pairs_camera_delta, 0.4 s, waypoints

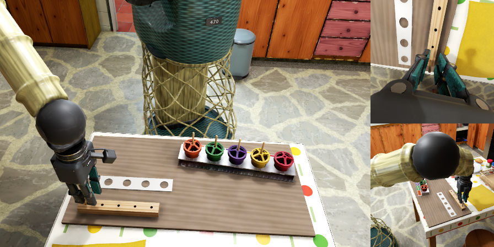R -235 167 711, -1 73 68, -17 67 -72, 21. Camera 1401, 2 -73 -68

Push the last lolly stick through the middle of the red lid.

position x=+0 y=+0 z=+0 grip=-21
